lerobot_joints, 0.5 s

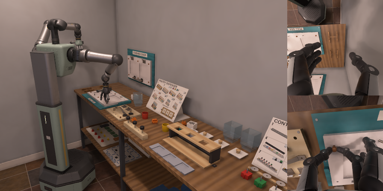R joints 82 87 -122 136 -58 -27 72, 257 -358 876, 2 3 -100, 53 84 4, 9, tips 0 -16 145, 23 78 145, 0 11 146, -23 78 145. L joints 139 18 -133 82 -76 49 12, 578 190 1272, -1 0 -100, 63 77 -1, 76, tips 0 48 145, 23 -46 147, 0 -46 146, -23 -46 147. Torso joints 823. Base. Camera -1442 -1523 1619, 86 39 -32, 41 -91 0
{"right_j1.pos": 82.2, "right_j2.pos": 87.4, "right_j3.pos": -121.8, "right_j4.pos": 135.9, "right_j5.pos": -57.7, "right_j6.pos": -27.1, "right_j7.pos": 72.3, "right_grip.pos": 7, "right_thumb_x.pos": 0.0, "right_thumb_y.pos": -15.7, "right_thumb_z.pos": 144.5, "right_index_x.pos": 23.0, "right_index_y.pos": 77.8, "right_index_z.pos": 144.8, "right_middle_x.pos": 0.0, "right_middle_y.pos": 10.6, "right_middle_z.pos": 146.2, "right_ring_x.pos": -23.0, "right_ring_y.pos": 78.4, "right_ring_z.pos": 144.7, "left_j1.pos": 139.4, "left_j2.pos": 18.4, "left_j3.pos": -133.0, "left_j4.pos": 82.1, "left_j5.pos": -75.9, "left_j6.pos": 49.2, "left_j7.pos": 12.2, "left_grip.pos": 60, "left_thumb_x.pos": 0.0, "left_thumb_y.pos": 48.0, "left_thumb_z.pos": 144.5, "left_index_x.pos": 23.0, "left_index_y.pos": -45.8, "left_index_z.pos": 146.7, "left_middle_x.pos": 0.0, "left_middle_y.pos": -45.7, "left_middle_z.pos": 146.3, "left_ring_x.pos": -23.0, "left_ring_y.pos": -45.9, "left_ring_z.pos": 146.9, "t1.pos": 823.3, "forward.pos": 0.0, "left.pos": 0.0, "turn_left.pos": 0.0}

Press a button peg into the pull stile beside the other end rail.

{"right_j1.pos": 81.7, "right_j2.pos": 87.1, "right_j3.pos": -122.1, "right_j4.pos": 135.5, "right_j5.pos": -56.8, "right_j6.pos": -27.4, "right_j7.pos": 71.9, "right_grip.pos": 0, "right_thumb_x.pos": 0.0, "right_thumb_y.pos": -6.3, "right_thumb_z.pos": 140.9, "right_index_x.pos": 23.0, "right_index_y.pos": 78.4, "right_index_z.pos": 144.6, "right_middle_x.pos": 0.0, "right_middle_y.pos": -3.2, "right_middle_z.pos": 140.3, "right_ring_x.pos": -23.0, "right_ring_y.pos": 78.5, "right_ring_z.pos": 144.6, "left_j1.pos": 139.4, "left_j2.pos": 18.3, "left_j3.pos": -133.0, "left_j4.pos": 82.0, "left_j5.pos": -75.9, "left_j6.pos": 49.3, "left_j7.pos": 12.2, "left_grip.pos": 61, "left_thumb_x.pos": 0.0, "left_thumb_y.pos": 48.1, "left_thumb_z.pos": 144.4, "left_index_x.pos": 23.0, "left_index_y.pos": -46.2, "left_index_z.pos": 146.7, "left_middle_x.pos": 0.0, "left_middle_y.pos": -46.1, "left_middle_z.pos": 146.3, "left_ring_x.pos": -23.0, "left_ring_y.pos": -46.2, "left_ring_z.pos": 146.9, "t1.pos": 823.2, "forward.pos": 0.0, "left.pos": 0.0, "turn_left.pos": 0.0}
